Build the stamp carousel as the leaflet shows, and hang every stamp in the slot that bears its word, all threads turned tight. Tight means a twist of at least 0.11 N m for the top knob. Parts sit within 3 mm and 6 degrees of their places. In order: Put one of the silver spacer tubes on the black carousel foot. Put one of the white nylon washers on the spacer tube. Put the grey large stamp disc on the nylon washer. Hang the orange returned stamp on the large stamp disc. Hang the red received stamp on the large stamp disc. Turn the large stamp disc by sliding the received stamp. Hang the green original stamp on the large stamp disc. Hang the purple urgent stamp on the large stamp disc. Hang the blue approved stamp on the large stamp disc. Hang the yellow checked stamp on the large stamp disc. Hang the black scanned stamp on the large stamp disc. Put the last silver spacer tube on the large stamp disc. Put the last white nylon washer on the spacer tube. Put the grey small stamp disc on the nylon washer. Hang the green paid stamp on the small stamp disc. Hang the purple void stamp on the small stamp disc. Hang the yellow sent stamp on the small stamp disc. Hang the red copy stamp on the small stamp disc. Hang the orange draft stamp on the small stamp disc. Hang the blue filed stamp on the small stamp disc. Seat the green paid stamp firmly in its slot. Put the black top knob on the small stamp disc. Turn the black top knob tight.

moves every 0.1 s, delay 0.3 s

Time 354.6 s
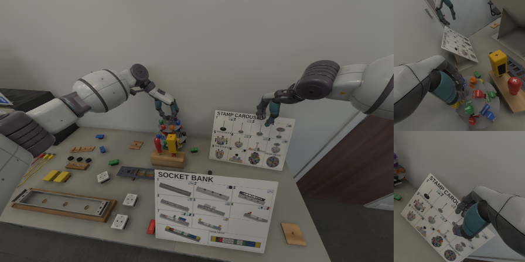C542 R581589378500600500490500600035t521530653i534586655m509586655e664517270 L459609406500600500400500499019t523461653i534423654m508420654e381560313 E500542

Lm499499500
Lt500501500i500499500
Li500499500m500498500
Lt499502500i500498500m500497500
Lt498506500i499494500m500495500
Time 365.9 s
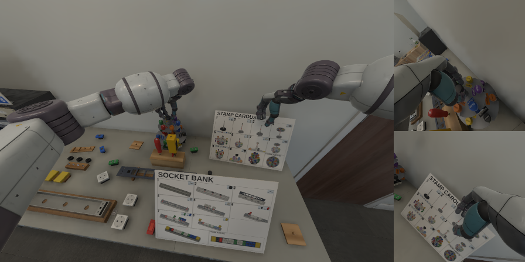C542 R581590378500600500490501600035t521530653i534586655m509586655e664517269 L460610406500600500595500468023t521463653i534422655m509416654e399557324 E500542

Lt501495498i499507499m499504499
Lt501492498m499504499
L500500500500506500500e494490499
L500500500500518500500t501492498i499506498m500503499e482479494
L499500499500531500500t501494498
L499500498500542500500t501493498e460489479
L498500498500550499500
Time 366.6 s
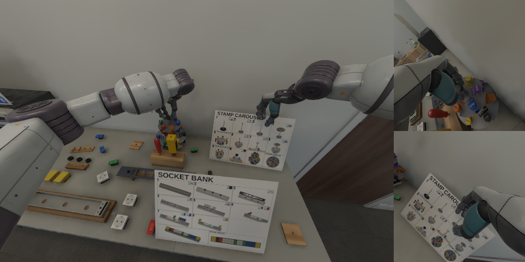C542 R581590378500600499490501600035t521530653i534586655m509586655e663517269 L460610406500600500592500461020t521461653i534424655m508418654e395553323 E500542

L498500499500552499500t500492498
L497500499500551499500
L497500500500549499500
L497500501500545498500
L496500501500540498500e480497482
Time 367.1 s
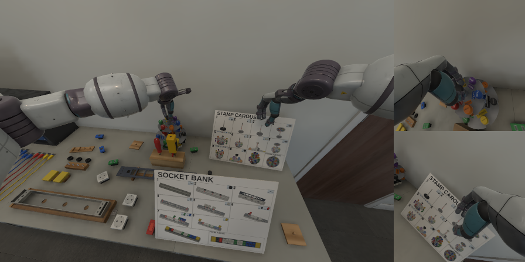C542 R581589378500600500490500600035t521530653i534586655m509586655e664517269 L460609406499600499532499405019t522462653i534425654m509419654e375549310 E500542

L496500502501537498500
L497500502500535499500
L497500503500533499500t498492498i499503499
L497501504500533499500
L497501503500533499500
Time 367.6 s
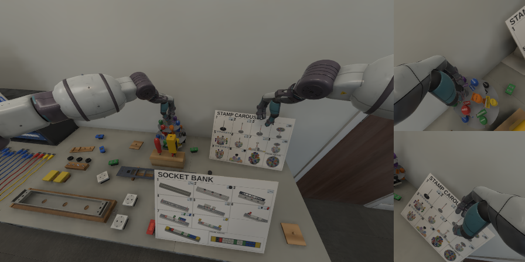C542 R581589378500600500490500600035t521530653i534586655m509586655e663517270 L459610406499600500455499411019t523462653i534425654m509419654e366549302 E500542

L498501503499534499500
L499501504499535500500e522527514
L499501504499535500500t497492498e529535517
L499501504499532500500e529524518
L500501504499527500500
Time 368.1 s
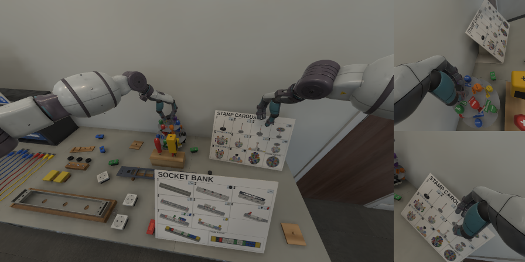C542 R581589378500600500490500600035t521530653i534586655m509586655e663517270 L459609406499600500411499455019t523462653i534425654m509419654e372557306 E500542

L500501503500516501500
hold
Lt495492498
hold
Lt496494499m500501500
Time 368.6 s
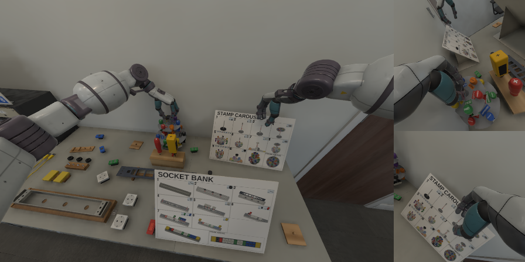C542 R581589378500600500490500600035t521530653i534586655m509586655e663517269 L458609406500600501400500499019t523461653i534425654m509419654e381563312 E500542

Lt499498500i500501500m500501500
Lt501500500i500499500m500500499
Lt501501500m500499500
Li500499500
Lt499501499i499499499m500498500
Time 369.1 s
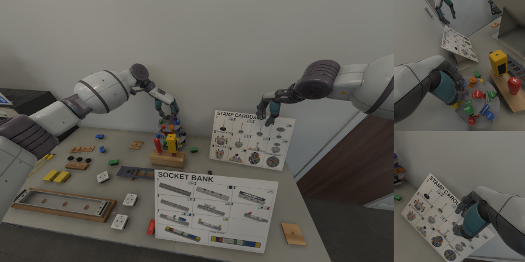C542 R581589378500600500490500600035t521530653i534586655m509586655e663517270 L458609406499600500400499499020t523462653i534424655m509419654e381563313 E500542

Lt499502499i499498499m500497500
Lt499504499i499497499m500496500
L500500501t499504499i500497500m500498500
Lt499502500m500501500
L500500500499498499500
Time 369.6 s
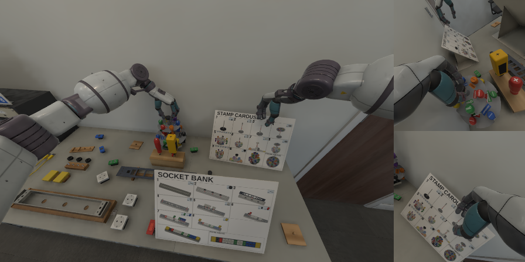C542 R581589378500600500490500600035t521530653i534586655m509586655e663517269 L459609407499600500400499499028t523466653i533420654m509415654e382563312 E500542

L500500499499487499500t499500501i500497501m500501501
L500500499500475499500m500499501
L500500498500467500500t499501500i500498500
L500500498500463499500t499501500e474493480
L501500498501462499500
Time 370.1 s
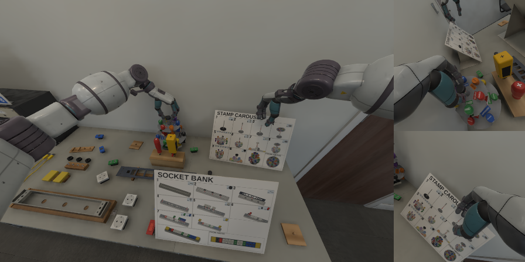C542 R581589378500600499490501600035t521530653i534586655m509586655e663517269 L459609406500600499402500480032t522468653i534416655m509416654e377563309 E500542

L501500498501463499500
L501500499501465499500e489501489
L501500500501465500500
L502500499501464500500
L501501499501463500500
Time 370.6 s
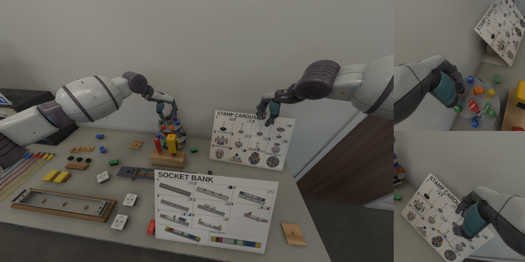C542 R581589378500600500490501600035t521530653i534586655m509586655e663517269 L459610406501600499438499422033t522469653i534415654m509415655e368561301 E500542

L501500500501460500500
L502500500501456501500e519503517
L502500500500453501500
L502500501500451501500
L502500501500449501500e543506530
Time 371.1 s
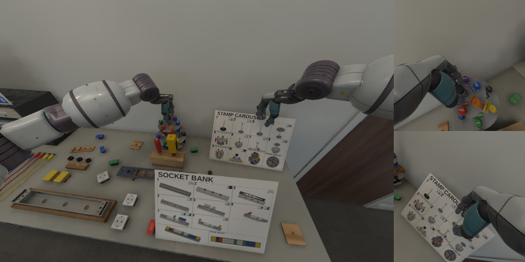C542 R581589378500600500490500600035t521530653i534586655m509586655e664517270 L459610406502600500506500400034t521469653i534415654m509415655e372563305 E500542

L502501501500448502500
L502500501499452502500e546492529
L502501500499460502500e536476525
L500498501500472502500e525474518
L500500500499487502500
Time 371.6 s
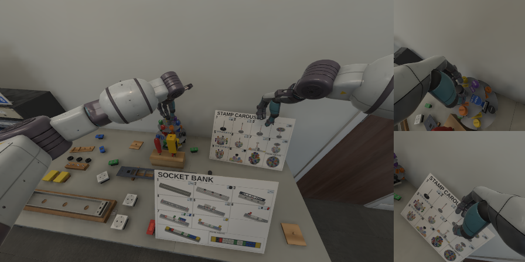C542 R581589378500600499490501600035t521530653i534586655m509586655e663517269 L460610406502600501584498445034t521469653i534415654m509415655e392565319 E500542

hold
hold
hold
L500500500t500497500i500502500m500503500
Lt500495500i500504500m500505500
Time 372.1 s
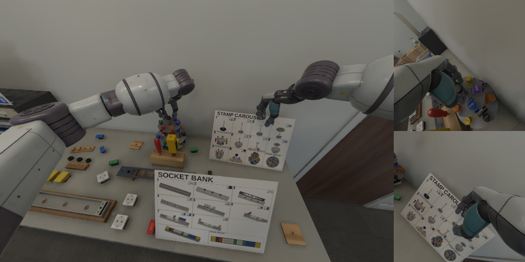C542 R581590378500600499490501600035t521530653i534586655m509586655e663517270 L460610407500600501595500468034t521469653i534415654m509415655e399559324 E500542

Lm500505500
Lt500496500i500504500m500500499
Lt500497500i500504500m500499499
Lt500497500i500504500
Lt500497500i500504500
Lt500496500i500502500
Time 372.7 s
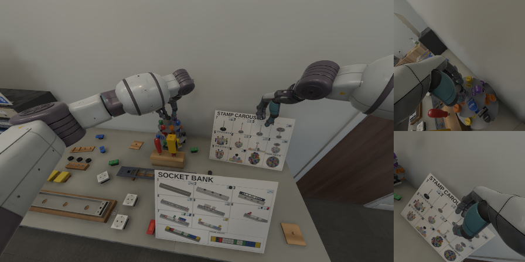C542 R581590378500600500490501600035t521530653i534586655m509586655e664517269 L460610407500600501595500468025t522464653i534420654m509417655e399559324 E500542

Li500499500
Lt500499500i499502500m500501500
Lt500496498i499504499m500503499
Lt500495498
L500500500500505500500t500494498i500505498m500504499e493490499
L500500499500517500500i500504499e482479495
L499500498500531500500
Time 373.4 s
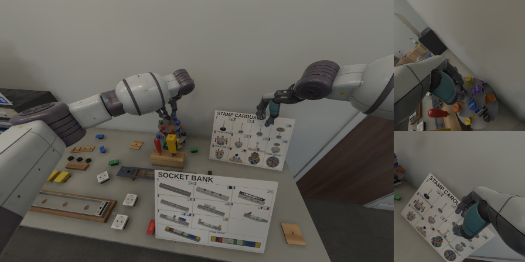C542 R581590378500600500490501600035t521530653i534586655m509586655e663517269 L460610407500600501595500468020t522461653i533423655m509417654e399559324 E500542

L499500498500543500500e459488478
L498500498500550499500t501493498i499504499
L497500499500553499500t501492498m500504499
L497500499500551499500t500491498
L497500499500547499500i499504499m500503499
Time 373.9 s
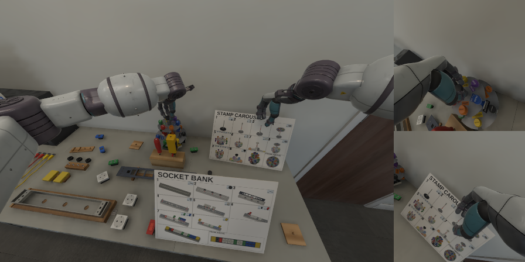C542 R581589378500600500490500600035t521530653i534586655m509586655e663517269 L460610406499600500558500419019t522461653i534424654m509418654e383551315 E500542

L497500500500544498500
L497500501500540498500e480498482
L496500502501537498500
L497500502500535498500
L497501503500534499500
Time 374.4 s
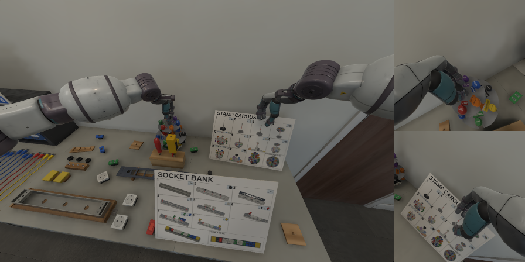C542 R581589378500600500490500600035t521530653i534586655m509586655e664517269 L459610405499600499475499403019t523461653i534424655m509418654e368550303 E500542

L497501503500533499500
L497501503500532499500
L498501504500533499500
L498500504499535500500e522525515
L498501504499536500500e530534518
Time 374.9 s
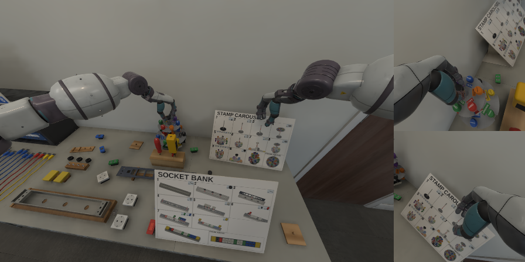C542 R581589378500600500490500600035t521530653i534586655m509586655e663517270 L459609406500600500422500437019t523461653i534424655m509419654e367553303 E500542

L499501504499533500500t498491498e530524518
L500501503499527500500
L500501502499516501500
L500501503500506501500
hold
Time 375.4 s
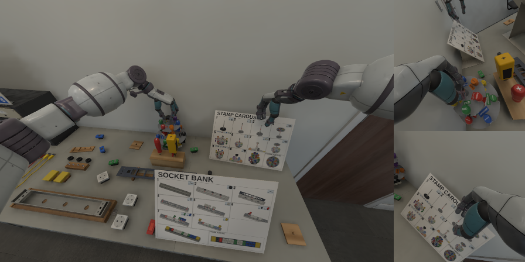C542 R581589378500600500490500600035t521530653i534586655m509586655e663517270 L458609406501600500400501493019t523460653i534424655m509418654e380564311 E500542

Lt497492497
Lt497493498i499504499m500502499
Lt499498500i500502500m500501500
Lt500500501i500499500m500499500
Lt500501500
Li500499500m500499500
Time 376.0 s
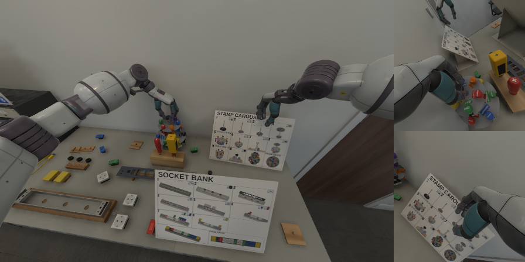C542 R581589378500600500490500600035t521530653i534586655m509586655e663517270 L458609406500600500400500499020t523461653i534423655m509418654e382564312 E500542

Lt499500499i499500499m500498500
Lt499502499i499498499m500497500
L500501501t499507499i499493499m500494500
Lt498508499i499493499m500496500
Lt498505500i500494500m500498500
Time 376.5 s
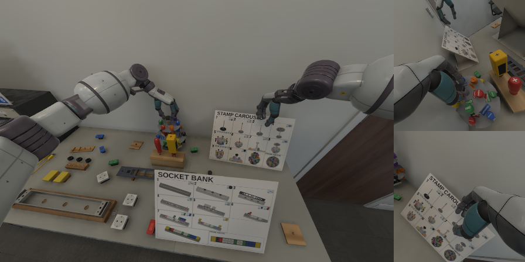C542 R581589378500600500490500600035t521530653i534586655m509586655e663517269 L458609406500600500400500499025t524463653i534420655m509416654e382564312 E500542

L500500500500499500500i500499500m500501500
L501500500500488500500t499499501i500501501m500502501
L502500499500476500500m500503500
L501500498500468500500m500502500
L501499498500464499500i500501500e474493480
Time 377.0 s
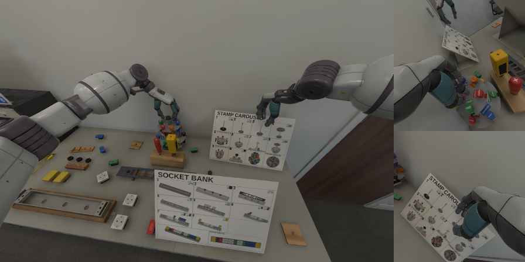C542 R581589378500600499490501600035t521530653i534586655m509586655e663517269 L458610407500600499400500491036t522470653i533414654m509413654e380564311 E500542

L500499499501462499500
L501499499501463499500
L501501499501464499500e489502489
L501500500501464500500
L501500500501463500500
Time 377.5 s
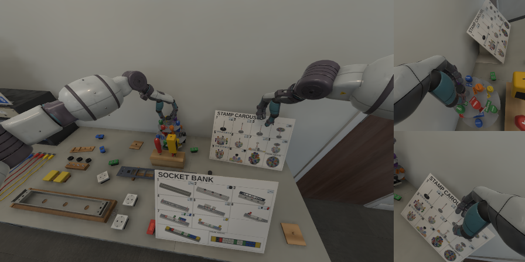C542 R581589378500600500490500600035t521530653i534586655m509586655e664517270 L459610406500600499427499432034t521469654i533415655m509415654e369561302 E500542

L501499500501462500500
L502499500501460500500
L502499500501456501500e518503516
L502500500501453501500
L502500501500450501500e535505527
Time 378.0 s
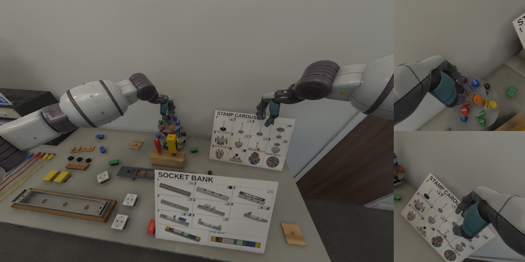C542 R581590378500600499490501600035t521530653i534586655m509586655e664517270 L459610406501600499489499401034t521469654i533415655m509415654e370564303 E500542

L502500502500449501500
L501499502500448502500e548505530
L502500500499452502500e545492529
L502499501499460502500e535477525
L500499501499472502500e524476518
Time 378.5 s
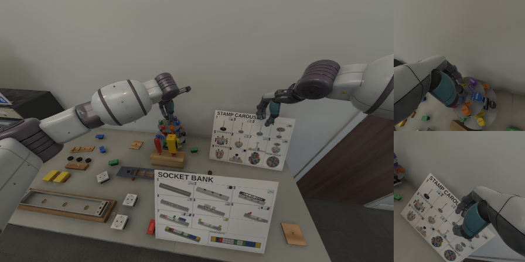C542 R581589378500600499490501600035t521530653i534586655m509586655e663517269 L460610406503600500573498432034t521469654i533415655m509415654e388567316 E500542

L499498500499487502500
hold
hold
hold
Lt500496500i500504500m500503500
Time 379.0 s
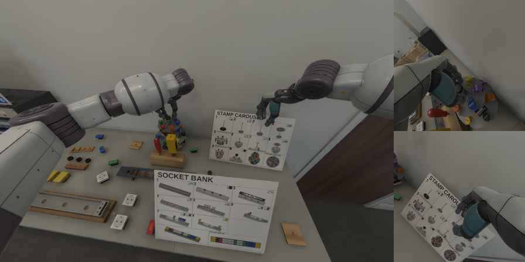C542 R581589378500600499490501600035t521530653i534586655m509586655e663517269 L460610406501600500595499468034t521469654i533415655m509415654e398559323 E500542

Lt500494500i500506500m500505500
Li500506500m500505500
Lt500495500i500506500m500500499
Lt500495500i500506500m500499500
Lt500495500i500501500
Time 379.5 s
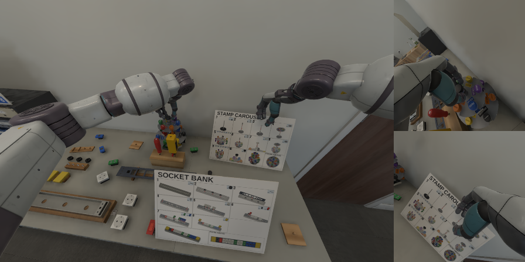C542 R581589378500600500490501600035t521530653i534586655m509586655e663517269 L460609406500600500595500468025t522464654i533420655m509417655e399559323 E500542

Lt500498499i500502499m500501500
Lt500495498i499504498m500504499
Lt501492497i499507498m500505498
Lm500505498
L500500500501505500500t501493498m500504499e494490498
L500500500501517500500t500495499i499504499m500503500e482479494
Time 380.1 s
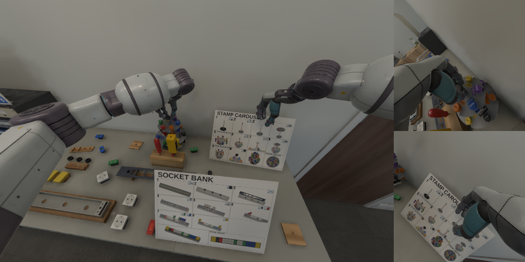C542 R581589378500600499490501600035t521530653i534586655m509586655e664517269 L460610406500600500595500468020t522461653i534422655m509418654e399559323 E500542

L500500499500531500500
L499500498499543500500t501494498m500503499e460489479
L498500499500550499500t501493498
L498500499500552499500t501492498i500504499
L497500499500551499500t501490498m500503499
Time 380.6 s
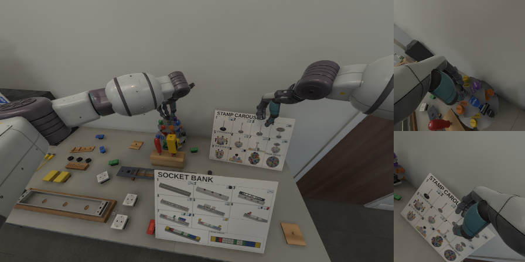C542 R581590378500600499490501600035t521530653i534586655m509586655e663517269 L460610406499600500573500431020t522461653i533424655m509418655e387552318 E500542

L497500500500549499500
L497500501500546498500t499491498i499504499
L497500501500541498500e481498483
L497500502501536498500
L497500503500534498500
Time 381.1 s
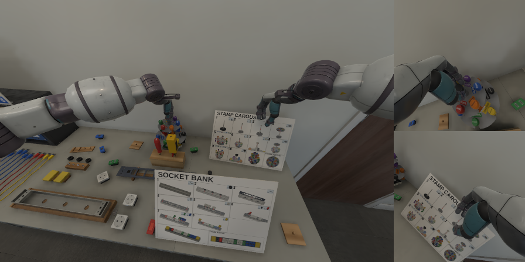C542 R581589378500600500490500600035t521530653i534586655m509586655e663517270 L459610406499600499488499401019t523461653i534424655m509419654e369552305 E500542

L497500503500534499500
L497500504500534499500
L497501504500534499500
L498501504499535499500
L499500504499536500500e523522516
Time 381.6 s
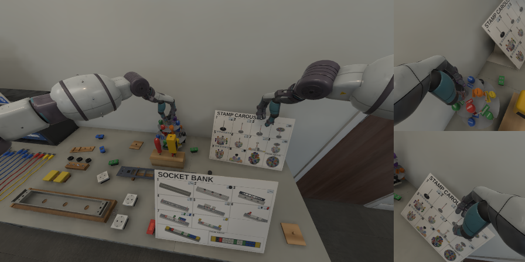C542 R581589378500600500490500600035t521530653i534586655m509586655e663517270 L459610406499600500429499429019t523461653i534424655m509419654e367553302 E500542

L499501504500536500500e530531518
L499501504499532500500e531525518
L500501503499524500500t497491497m500502499
L500501503499513500500
hold
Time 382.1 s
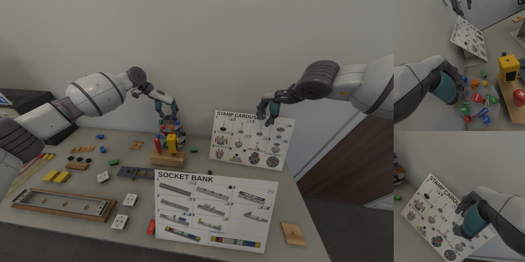C542 R581589378500600500490500600035t521530653i534586655m509586655e663517270 L458610406500600500401500487019t524461653i534424655m509419654e379564310 E500542

hold
Lt496493498
Lt498497499i500502499m500501499
Lt501500500i500499500m500499500
Lt500501500
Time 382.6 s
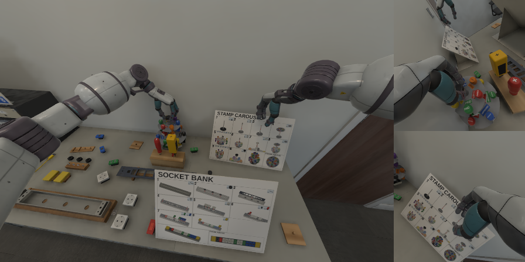C542 R581589378500600500490500600035t521530653i534586655m509586655e664517270 L458610407500600499400500498019t524461653i534423655m509419654e382565313 E500542

Lm500499500
Lt499501500i499500500m500499500
Lt499501500i499499500m500497500
Lt499505499i499495499m500495500
Lt497506500i499493499
Li499493499m500498501
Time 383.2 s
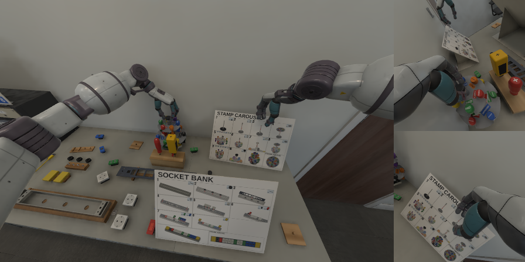C542 R581589378500600500490500600035t521530653i534586655m509586655e663517269 L458610407500600499400500498024t525464653i534420655m509417654e382564312 E500542

Li500497500m500501500
L501500499501491501500i500501500m500502500
L502500498501478501500
L501500498500469500500
L500499498500464499500e474495480
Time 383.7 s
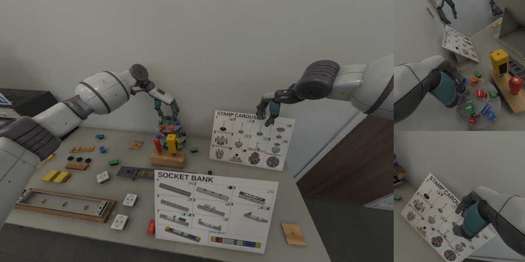C542 R581589378500600499490501600035t521530653i534586655m509586655e663517269 L458610407500600499400500496036t522470653i533413654m509414654e381565311 E500542

L500500498501462499500
L501499499501463499500
L501500499501463499500e488501489
L501499500501463500500
L501501499501463500500
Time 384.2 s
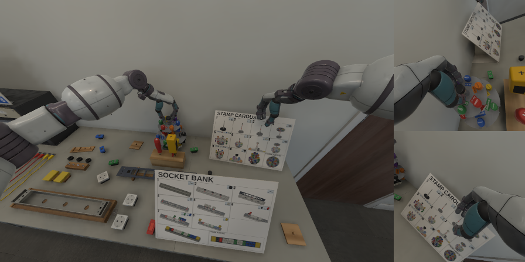C542 R581589378500600500490500600035t521530653i534586655m509586655e664517270 L459610406499600499421498439035t522470653i533415654m509415654e370563303 E500542

L501499500501462500500
L501500500501460500500
L501500500501456500500e518503515
L501501500500453501500
L502500501500451501500
